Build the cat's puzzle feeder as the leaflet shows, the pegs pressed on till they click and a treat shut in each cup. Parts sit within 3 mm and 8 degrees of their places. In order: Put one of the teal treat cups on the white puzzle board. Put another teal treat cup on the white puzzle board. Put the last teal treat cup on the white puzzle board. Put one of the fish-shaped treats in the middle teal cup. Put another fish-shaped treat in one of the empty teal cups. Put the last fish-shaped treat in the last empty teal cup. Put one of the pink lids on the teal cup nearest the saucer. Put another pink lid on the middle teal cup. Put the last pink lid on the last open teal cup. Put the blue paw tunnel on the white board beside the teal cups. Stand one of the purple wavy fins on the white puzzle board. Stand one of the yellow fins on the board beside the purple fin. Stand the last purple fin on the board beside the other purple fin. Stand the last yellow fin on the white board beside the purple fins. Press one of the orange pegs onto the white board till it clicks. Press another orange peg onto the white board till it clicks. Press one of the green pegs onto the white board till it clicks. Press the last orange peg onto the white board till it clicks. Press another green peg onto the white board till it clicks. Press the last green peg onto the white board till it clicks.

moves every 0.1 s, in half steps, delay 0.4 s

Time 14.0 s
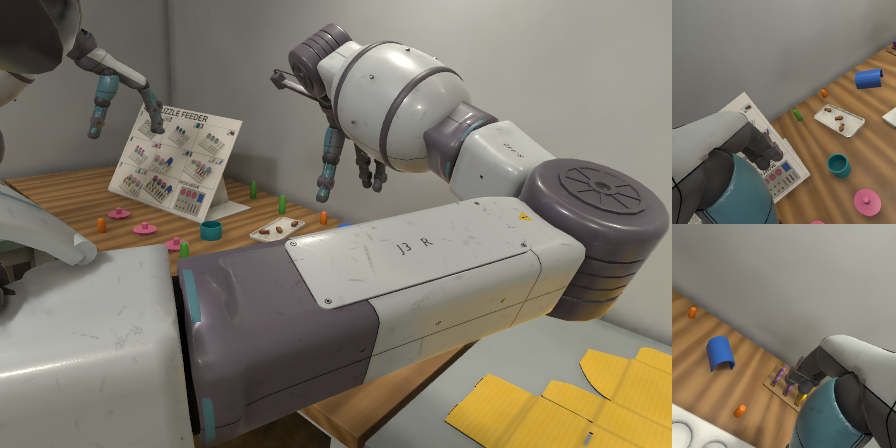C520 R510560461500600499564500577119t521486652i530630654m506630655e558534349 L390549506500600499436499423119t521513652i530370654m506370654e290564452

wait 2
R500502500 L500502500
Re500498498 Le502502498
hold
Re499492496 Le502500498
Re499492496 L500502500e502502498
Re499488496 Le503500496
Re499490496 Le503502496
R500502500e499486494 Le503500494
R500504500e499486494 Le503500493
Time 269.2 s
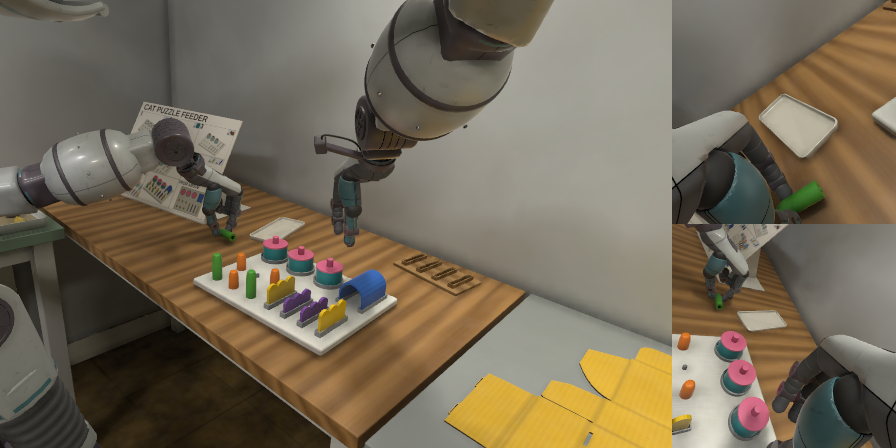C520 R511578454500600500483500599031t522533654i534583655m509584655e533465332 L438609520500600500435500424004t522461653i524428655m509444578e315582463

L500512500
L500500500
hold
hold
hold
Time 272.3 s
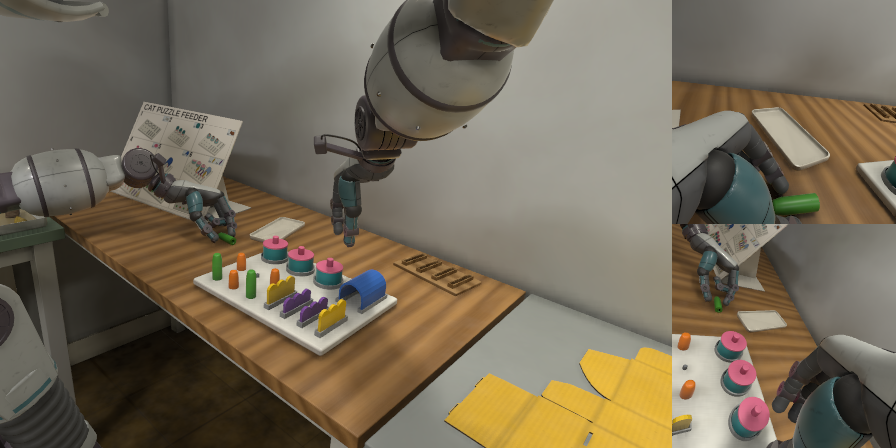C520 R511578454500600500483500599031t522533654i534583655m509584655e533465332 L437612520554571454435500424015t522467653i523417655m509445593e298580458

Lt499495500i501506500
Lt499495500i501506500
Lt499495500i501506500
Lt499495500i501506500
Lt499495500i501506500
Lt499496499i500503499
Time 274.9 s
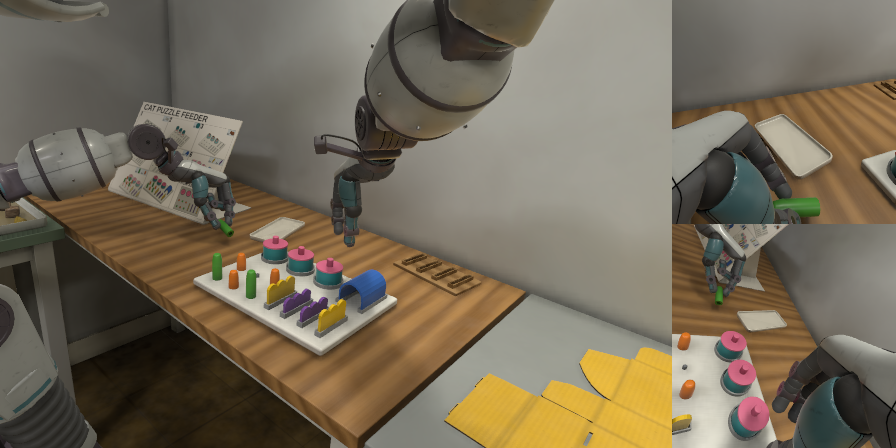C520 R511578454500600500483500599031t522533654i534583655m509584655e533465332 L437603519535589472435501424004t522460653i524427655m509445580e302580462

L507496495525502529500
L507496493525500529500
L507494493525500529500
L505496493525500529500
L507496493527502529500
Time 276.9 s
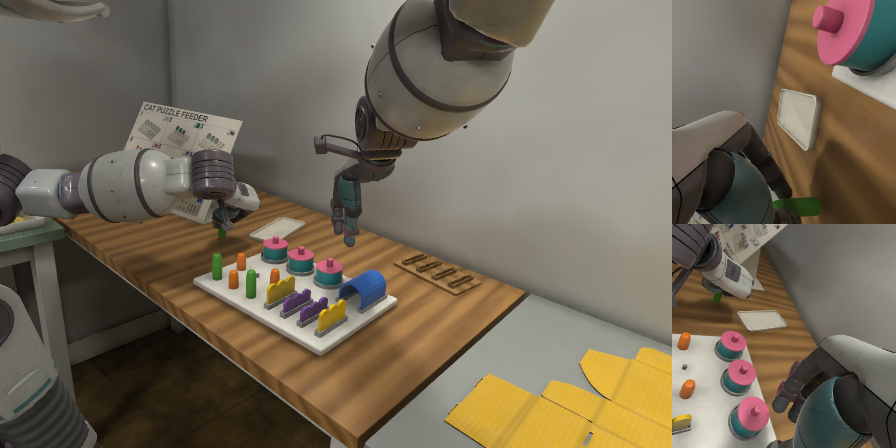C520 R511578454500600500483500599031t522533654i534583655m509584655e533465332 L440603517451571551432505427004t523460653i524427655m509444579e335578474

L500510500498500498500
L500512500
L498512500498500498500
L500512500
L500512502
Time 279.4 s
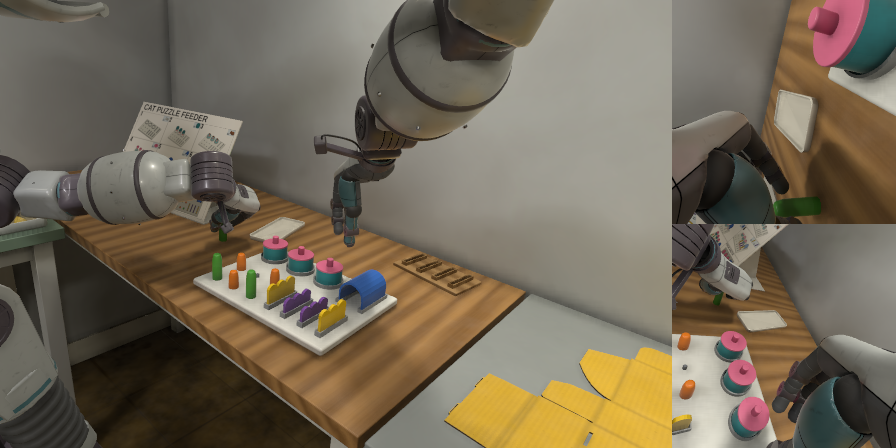C520 R511578454500600500483500599031t522533654i534583655m509584655e533465332 L440603517452572550432505427017t522469653i523416655m509447585e334579473

R422516569502504500500 L499452496
R419514574 L479456506498498500500m500500501
R417516574502504500500 L446462518489496492500
R417516572504504501500 L419462530483492483500
R416516570504504499500 L400468536478490478500e411504500
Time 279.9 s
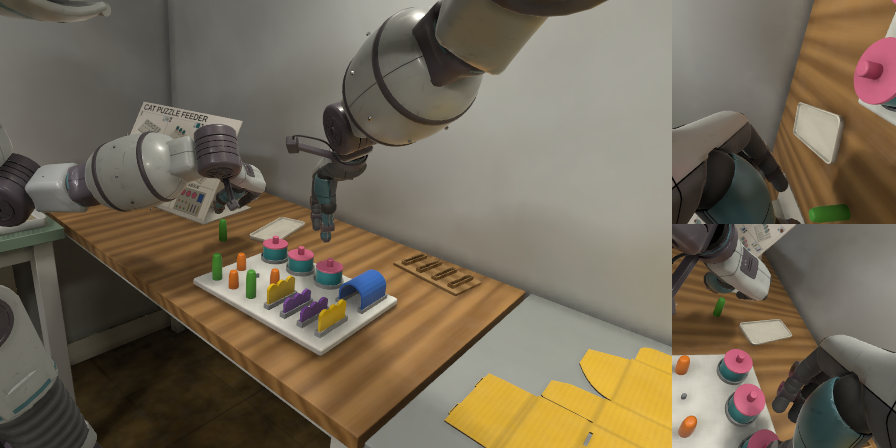C520 R498581465500600501485499599031t522533654i534583655m509584655e537471342 L444589513452572550432505427019t522470653i523414655m509445592e341578474

R417516572502504498500e505560605 L393474539476490475500e401502496
R417516572502504500500e500560610 L391480541477488473500e395500486
R419518572502504500500e492562608 L389484540477488473500
R419516572504504499500e483564605 L389484540477488473500
R419518572504504499500e476564605 L389484540478490474500
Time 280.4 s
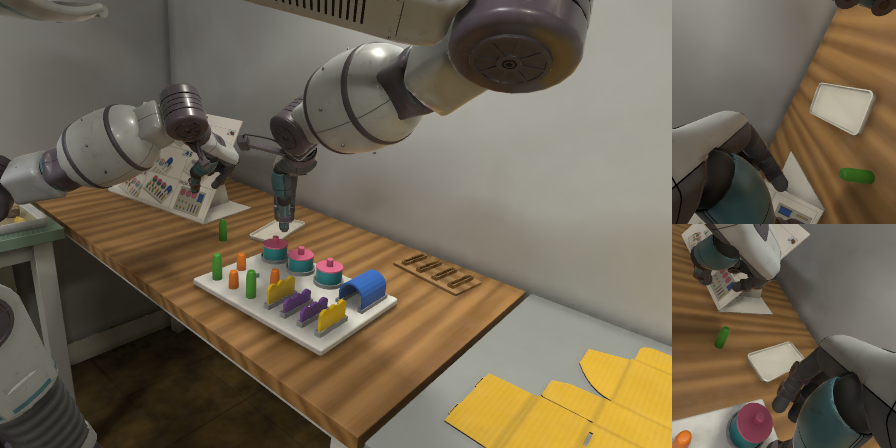C520 R476586485500600503489497599031t522533654i534583655m509584655e542487368 L426580519460584537436504423019t522470653i523414655m509446592e328578475

R418518570 L389484540479490472500
R422522567502504500500 L391492539479490472500
R432516561 L404488535484490475500
R444518549502502498500e467540567 L420490528487492481500
R461518533502502498500e475528548 L441494520490494488500
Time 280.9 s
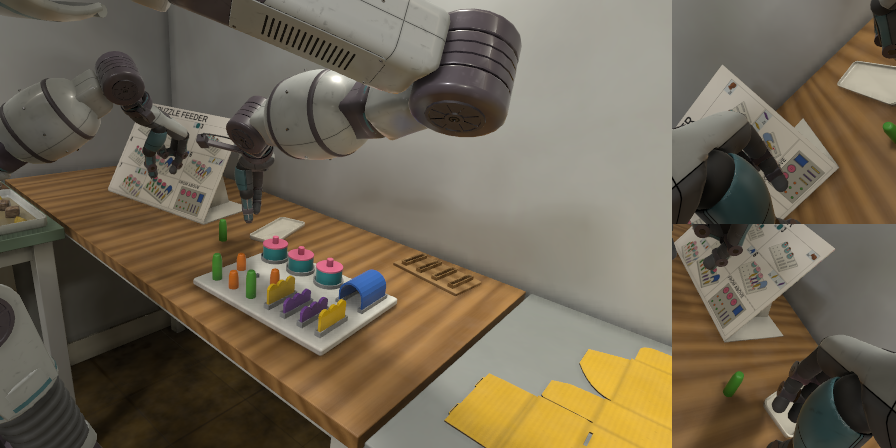C520 R454590504500600505493495600031t522533654i534583655m509584655e539503397 L397576529481597514445502417019t522470653i523414655m509446592e299576470

R476516522e482520529 L461496515495496493500
R488512510 L480498507
hold
L500500500500500500500
hold
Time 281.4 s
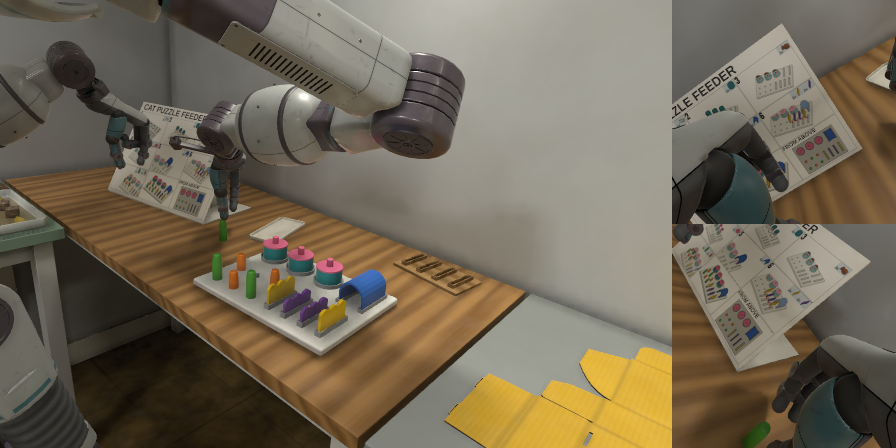C520 R439595518500600506496494600031t522533654i534583655m509584655e530516418 L376574536499600500451500413019t522470653i523414655m509446592e277571461

hold
R498518502
R494536501500500502500
R496546499
R498546500
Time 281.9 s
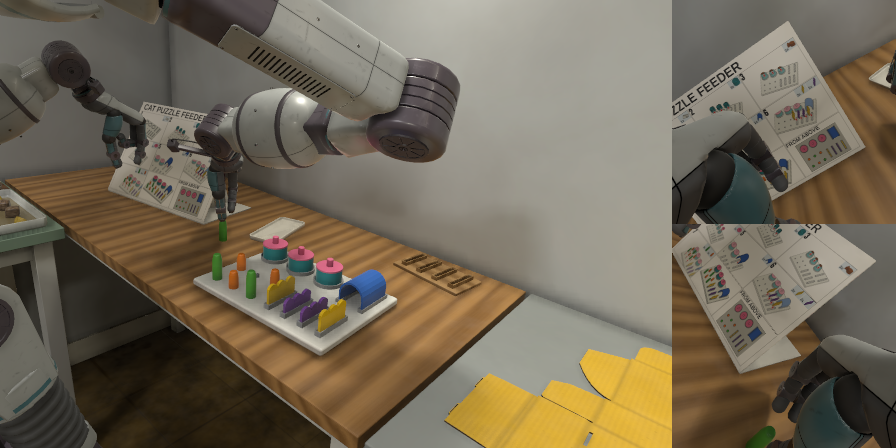C520 R438596518500600506496494600031t522533654i534583655m509584655e529517420 L374573536500600500451500413019t522470653i523414655m509446592e275571459

R500540500e492516499
R500530500e494510501
R500514500e498504500
R500506500
hold
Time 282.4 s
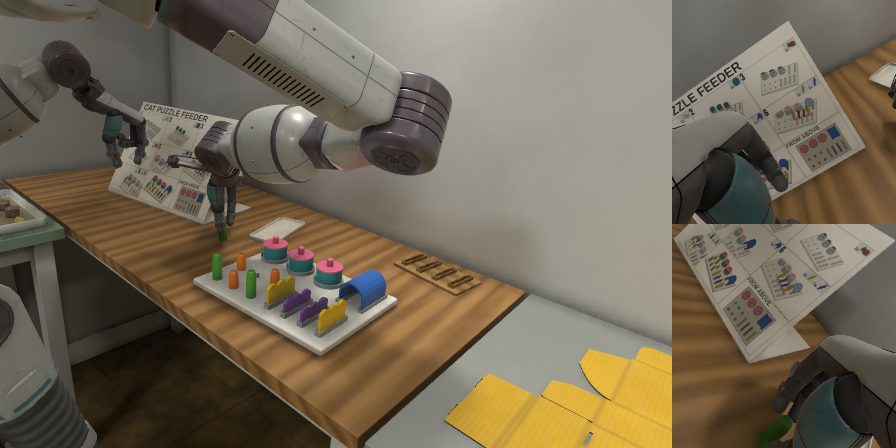C520 R437606519500600506496494600031t522533654i534583655m509584655e527522419 L374573536500600500451500413019t522470653i523414655m509446592e275571460

hold
Rt500503500i500497500m500498500
R500500502t500506500i500494500m500494500
Ri500494500
Rt500506500i500494500m500494500
Rt500505500i500494500m500494500
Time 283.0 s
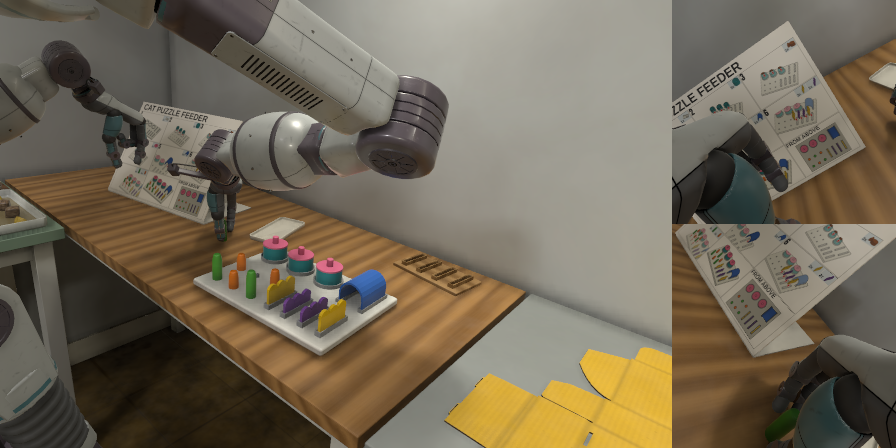C520 R437609519499600506496494600030t522533654i534583655m509584655e526523419 L374573536500600500451500413019t522470653i523414655m509446592e275571460

Rt499505500i500494500m500494500
Rt499506500i500493500m500494500
Rt500500499i500499499m500494499
Rt501507498i499496498m500497498
Rt502516495i498493497m499494497
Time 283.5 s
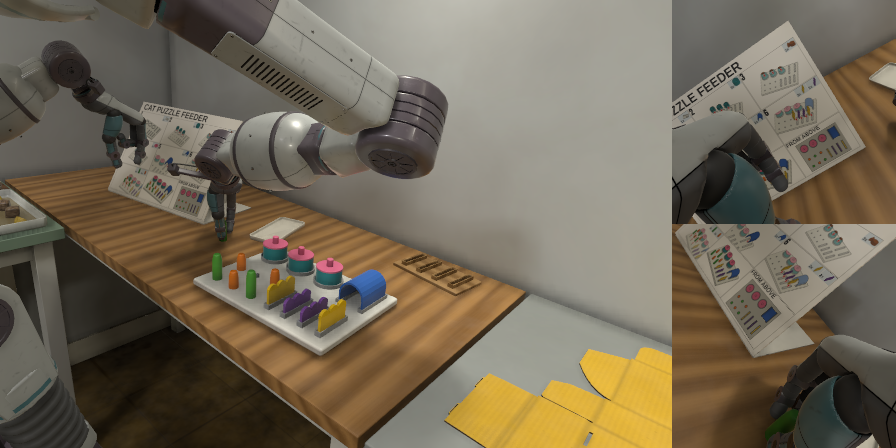C520 R437609519499600506496494600014t522541654i534575655m509575655e526523419 L374573536500600500451500413019t522470653i523414655m509446592e275571460

Rt502523493i498490497m499493496
Rt502518494i499492497m499494497
R500496500i498490497m500493497
R501478496t502517495
R504458491
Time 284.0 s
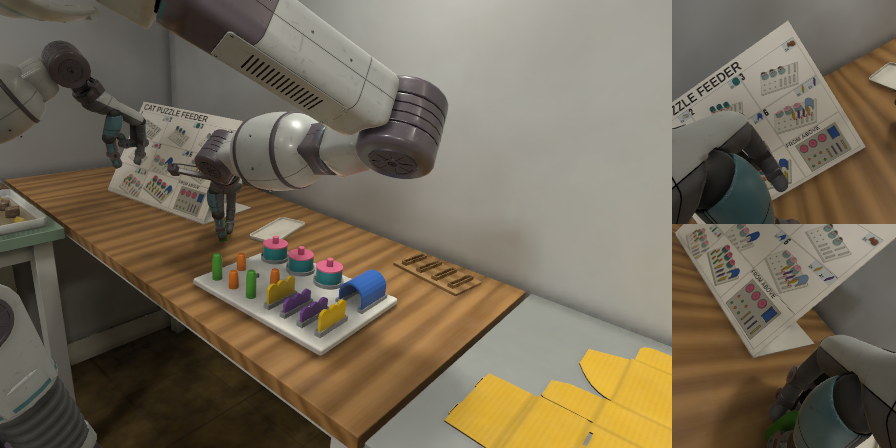C520 R437609519499600506496494600010t522542654i534572655m509572655e526523419 L374574536500600500451500413019t522470653i523414655m509446592e275571459

R515440472502502498500t502518494m499492496
R526434450500504500500e533458455
R540442428498506500500t502520493i498489496m499491496e539450434
R549454413498506500500t502522492i498488495e538452416
R552472404498506500500t502523492i498487495m499490495e535454399
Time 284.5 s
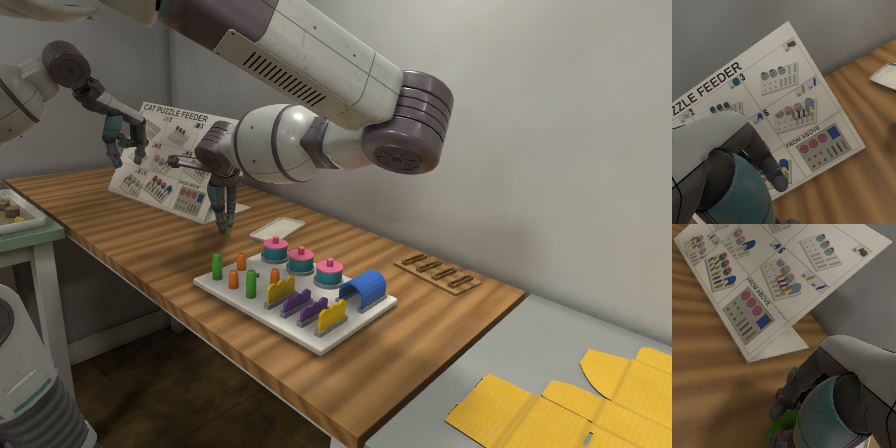C520 R438602517500600506496494600009t522543653i534572655m509572655e527521418 L374573536500600500451500413019t522470653i523414655m509446592e275571460

R555484400498506500500e530452394
R555490400500506500500e523448388
R555502400498506500500
R555510402498506500500
R552522406498506500500
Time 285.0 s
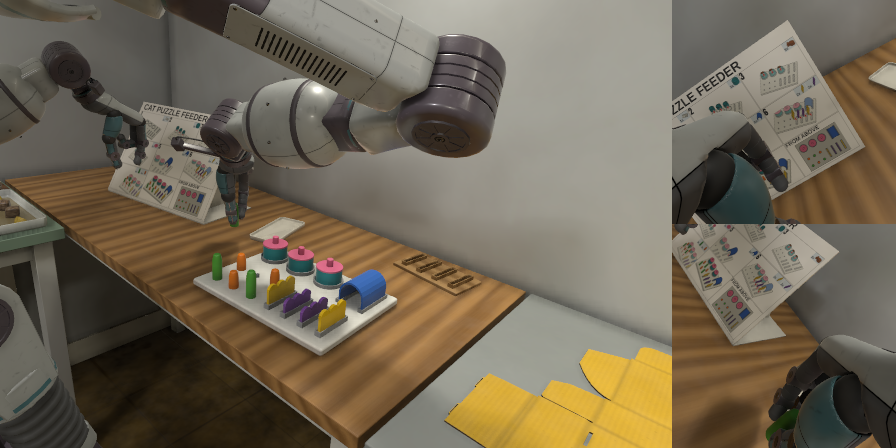C520 R450590496500600507501493600008t521543653i534572655m509572654e537510399 L374574536500600500451500413019t522470653i523414655m509446592e275571459

R543536425498506500500
R530546447
R518546471
R508538487500502500500 L500500502
R503522496
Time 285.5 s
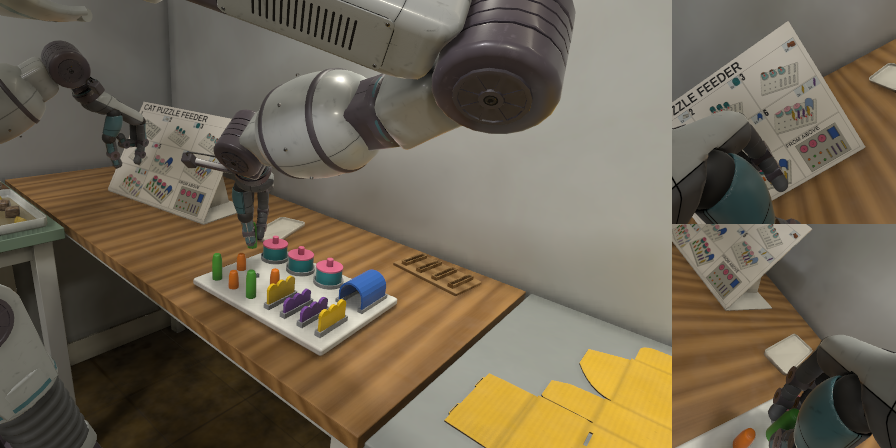C520 R464592470501600506507494600008t521543653i534572655m508571654e540496369 L374573536500600500451500413019t522470653i523414655m509446592e275571459

hold
R500500500498500500500
hold
hold
Rt504525491i497486495m500490496
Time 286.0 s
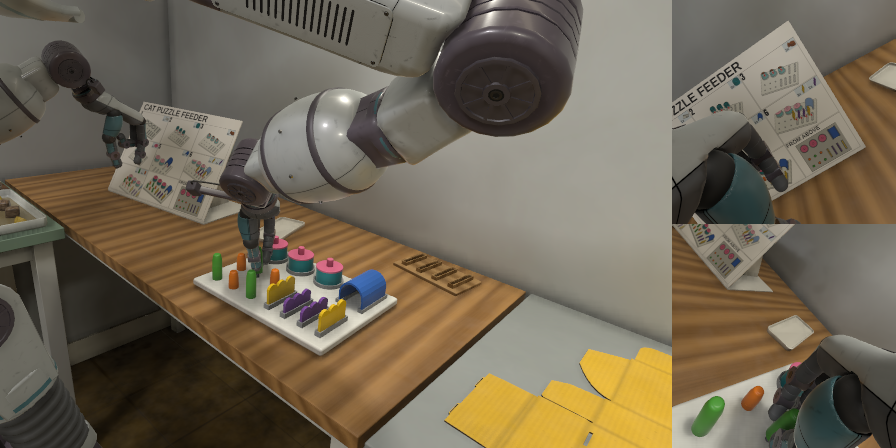C520 R467601465501600506509494599008t521543653i534572655m508571654e540496363 L374573536500600500451500413019t522470653i523414655m509446592e275571459

R500500498504500503500t504527489i496485494m500489495
R500500498505500507500t504528489
R500504498
R500508500i497484494m499488495
R500512500
R500512500
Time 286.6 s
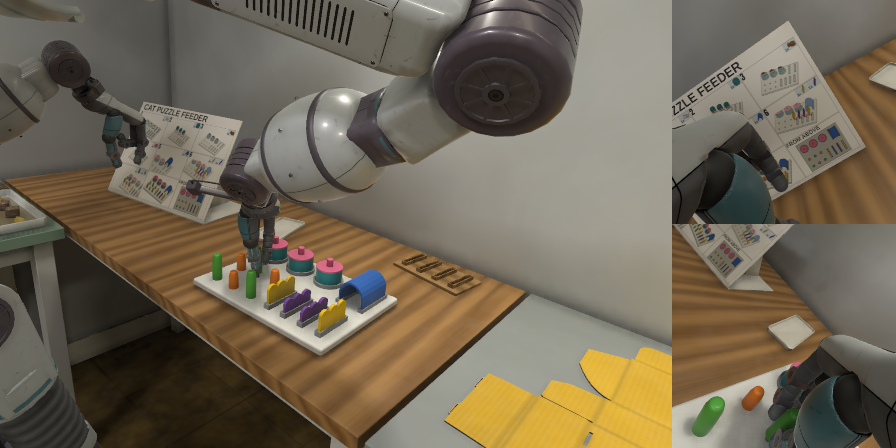C520 R467601465500600506509494599007t521544653i534572655m509571654e540496363 L374573536500600500451500413019t522470653i523414655m509446592e275571459

R498514500
R498516500
R500518498
R500518498
hold
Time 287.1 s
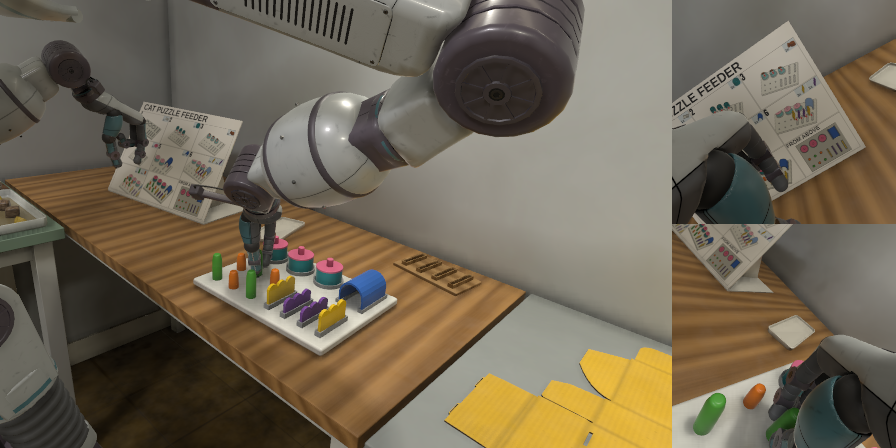C520 R467603464498600507509493599007t521544653i534572655m509571654e539496362 L374573536500600500451500413019t522470653i523414655m509446592e275571460

R500506500
R500502500e503496507
hold
R498502500
hold
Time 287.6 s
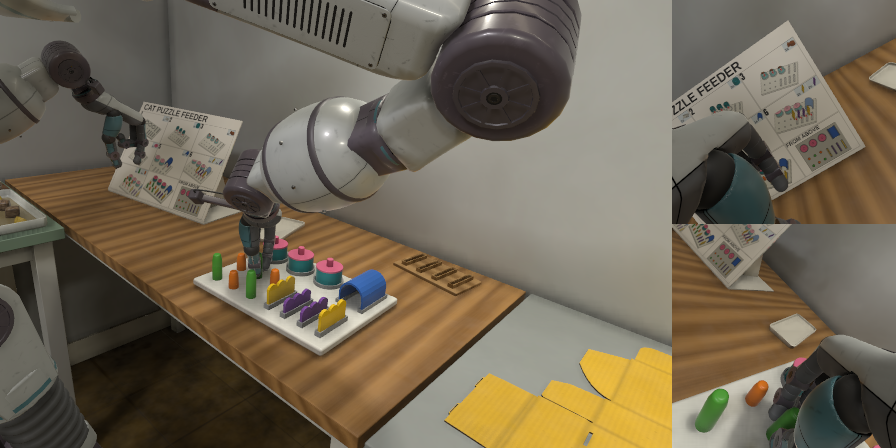C520 R467604464498600508509493599007t521544653i534572655m508571654e539497363 L374574536500600500451500413019t522470653i523414655m509446592e275571459

hold
Rt502517495i498491497m500492497
R500500500t500503499i500498499m500499499
Rt500499500i500501500m500501500
hold
Rt500500499i499501500m500501500
R498500500t500499500m500501500
R498494500t500496500i500504500m500504500
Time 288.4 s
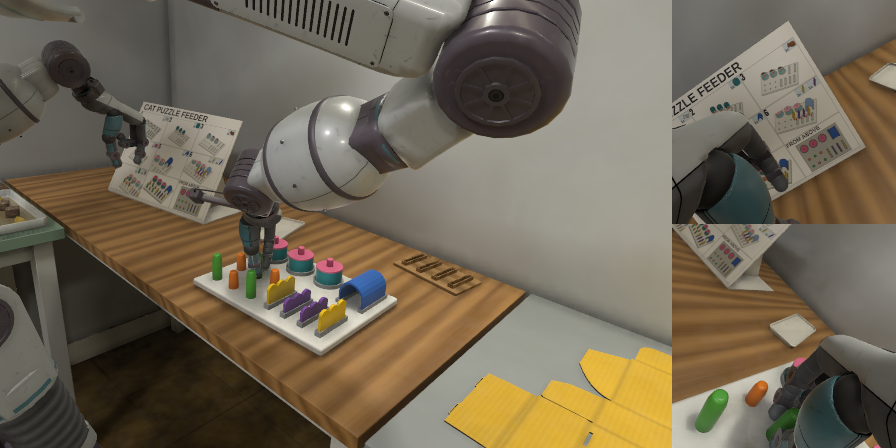C520 R467604464498600507509493599009t521543653i535573655m509572654e540496363 L374573536500600500451500413019t522470653i523414655m509446592e275571460

R500486500t501492500i500508499m500509500
R500472500t501490500i499512499m500513499
R500460498i499508500m501509500
R509440498498496500500
R520426493498490500500
R545424488496486499500m500499500
R567434480496484499500
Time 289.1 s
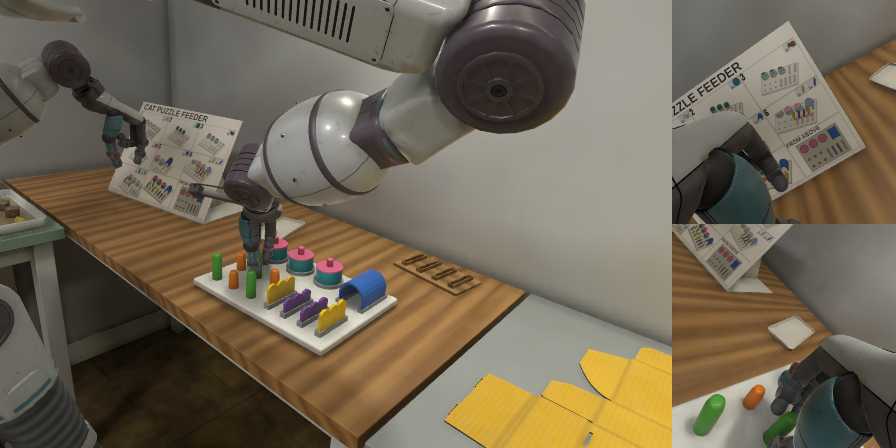C520 R467601464498600507509493599026t521535653i534582654m508582654e540495362 L374573536500600500451500413019t522470653i523414655m509446592e275571460

R584448475496484499500
R593462471494486499500
R595468471494486499500
R590468474496486499500
R579470480498488498500
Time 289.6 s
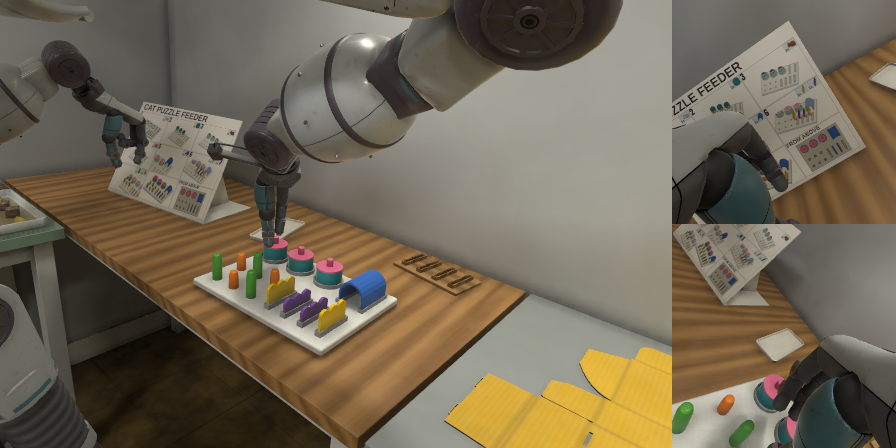C520 R476583462499600505499495600034t521531653i533586655m509585654e539478350 L374573536500600500451500413019t522470653i523414655m509446592e275571460

R564472483498490498500e483466470
R543474488498494500500e486478475
R526478493498496500500
R513488494
hold
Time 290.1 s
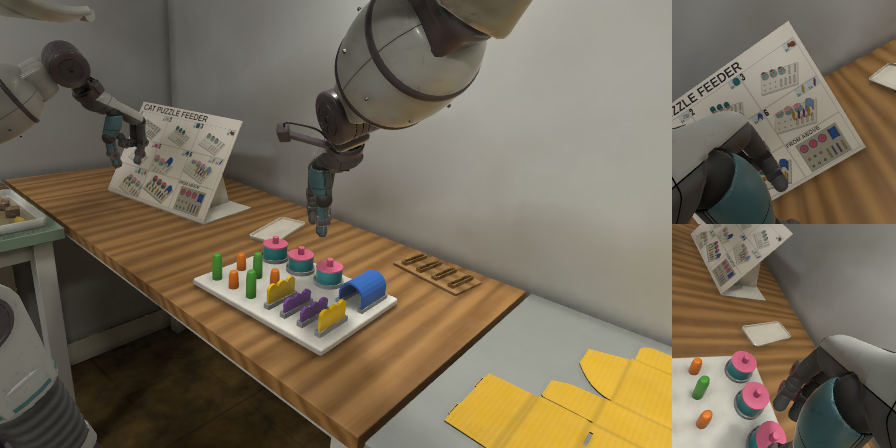C520 R499574454500600501486499599034t521531653i533586655m509585654e533462334 L374573536500600500451500413019t522470653i523414655m509446592e275571459

R500500500
hold
hold
hold
hold
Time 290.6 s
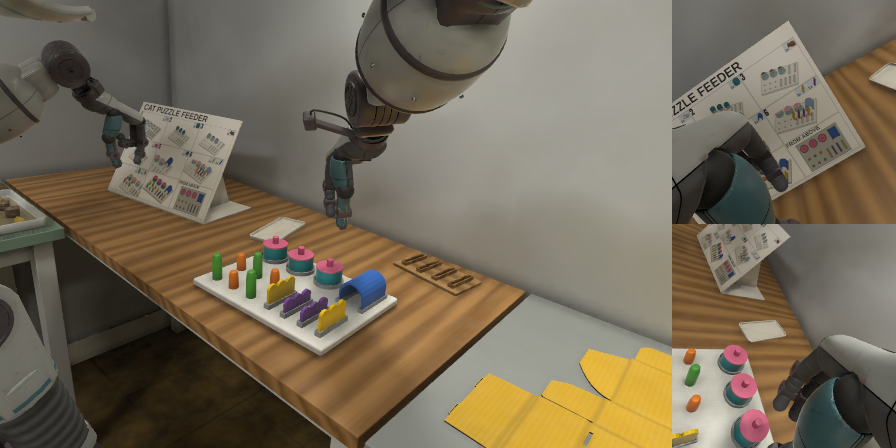C520 R506570452500600500483500599034t521531653i533586655m509585654e531458330 L374573536500600500451500413019t522470653i523414655m509446592e275571460

hold
hold
hold
hold
hold
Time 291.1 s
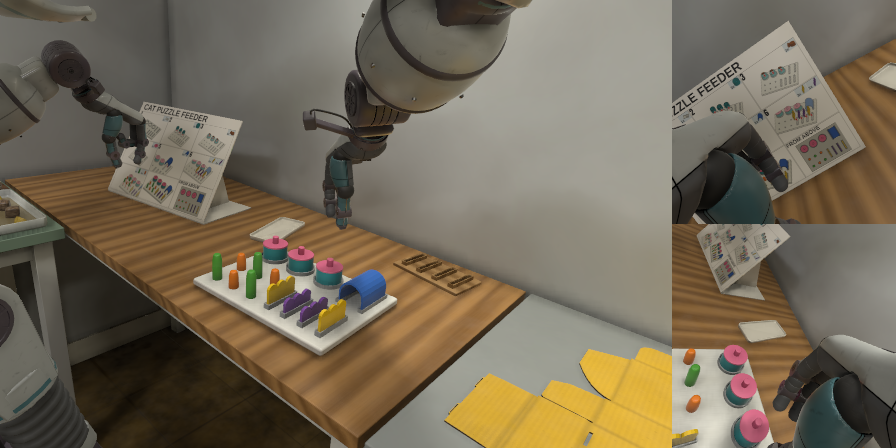C520 R506570452500600500483500599034t521531653i533586655m509585654e531458330 L374573536500600500451500413019t522470653i523414655m509446592e275571460

hold
hold
hold
hold
hold
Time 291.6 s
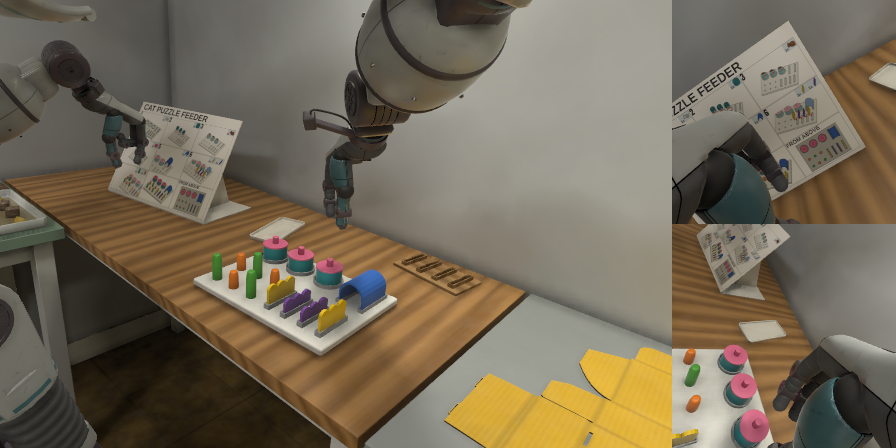C520 R506570452500600500483500599034t521531653i533586655m509585654e531458330 L374573536500600500451500413019t522470653i523414655m509446592e275571460

done
